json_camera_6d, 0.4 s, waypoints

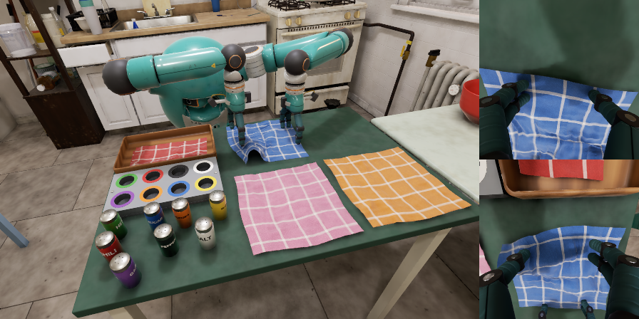R -4 -89 810, 6 79 61, -21 -59 78, 91, tips 0 -54 146, 12 54 147, -12 53 147. L 181 -97 860, 7 79 61, 23 58 -78, 91, tips 0 54 145, 12 -54 146, -12 -54 146. Base. Camera 480, -6 -79 -61
{"right": {"position": [-0.004, -0.089, 0.810], "rotation": [-0.976, 0.176, -0.127, -0.208, -0.588, 0.782], "gripper": 0.091, "thumb": [0.000, -0.054, 0.146], "index": [0.012, 0.054, 0.147], "middle": [-0.012, 0.053, 0.147]}, "left": {"position": [0.181, -0.097, 0.860], "rotation": [0.972, -0.190, 0.139, 0.226, 0.584, -0.779], "gripper": 0.091, "thumb": [0.000, 0.054, 0.145], "index": [0.012, -0.054, 0.146], "middle": [-0.012, -0.054, 0.146]}, "base": [0.000, 0.000, 0.000]}

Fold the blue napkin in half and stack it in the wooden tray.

{"right": {"position": [0.012, -0.089, 0.814], "rotation": [-0.976, 0.176, -0.127, -0.208, -0.587, 0.782], "gripper": 0.090, "thumb": [0.000, -0.055, 0.146], "index": [0.012, 0.054, 0.147], "middle": [-0.012, 0.053, 0.147]}, "left": {"position": [0.197, -0.098, 0.863], "rotation": [0.973, -0.188, 0.135, 0.221, 0.579, -0.785], "gripper": 0.090, "thumb": [0.000, 0.054, 0.145], "index": [0.012, -0.052, 0.147], "middle": [-0.012, -0.053, 0.147]}, "base": [0.000, 0.000, 0.000]}
